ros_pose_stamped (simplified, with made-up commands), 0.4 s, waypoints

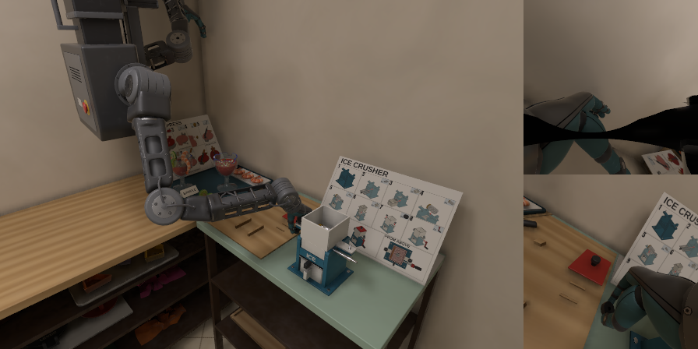R 413 -486 912, -2 8 -100, 100 3 -2, 9, tips 16 31 124, 15 65 125, 6 44 64, -10 42 57. L 532 393 1544, 0 0 -100, -100 0 0, 96, tips 15 12 123, 21 -106 124, 4 -106 125, -13 -107 122. Base. Camera -262 -1113 1551, 57 70 -42, 77 -63 0
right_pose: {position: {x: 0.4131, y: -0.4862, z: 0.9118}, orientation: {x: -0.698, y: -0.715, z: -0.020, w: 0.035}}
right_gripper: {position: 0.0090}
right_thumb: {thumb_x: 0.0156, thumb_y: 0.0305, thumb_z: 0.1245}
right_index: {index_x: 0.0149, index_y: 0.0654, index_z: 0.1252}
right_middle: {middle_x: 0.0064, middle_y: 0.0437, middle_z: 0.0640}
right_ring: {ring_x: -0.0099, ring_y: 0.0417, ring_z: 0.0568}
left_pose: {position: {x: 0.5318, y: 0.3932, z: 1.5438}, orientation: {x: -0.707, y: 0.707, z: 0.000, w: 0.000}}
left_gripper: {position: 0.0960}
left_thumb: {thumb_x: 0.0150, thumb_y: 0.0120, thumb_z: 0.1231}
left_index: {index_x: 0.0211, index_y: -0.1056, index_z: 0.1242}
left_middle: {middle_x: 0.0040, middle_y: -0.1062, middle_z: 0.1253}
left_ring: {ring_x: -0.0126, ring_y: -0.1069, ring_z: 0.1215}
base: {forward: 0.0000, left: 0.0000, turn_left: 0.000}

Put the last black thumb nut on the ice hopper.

right_pose: {position: {x: 0.4072, y: -0.5227, z: 1.0006}, orientation: {x: -0.686, y: -0.728, z: -0.011, w: 0.020}}
right_gripper: {position: 0.0000}
right_thumb: {thumb_x: 0.0166, thumb_y: 0.0426, thumb_z: 0.1205}
right_index: {index_x: 0.0172, index_y: 0.0532, index_z: 0.1217}
right_middle: {middle_x: 0.0065, middle_y: 0.0447, middle_z: 0.0627}
right_ring: {ring_x: -0.0099, ring_y: 0.0428, ring_z: 0.0556}
left_pose: {position: {x: 0.5319, y: 0.3930, z: 1.5437}, orientation: {x: -0.707, y: 0.707, z: 0.000, w: 0.000}}
base: {forward: -0.0002, left: 0.0000, turn_left: 0.000}
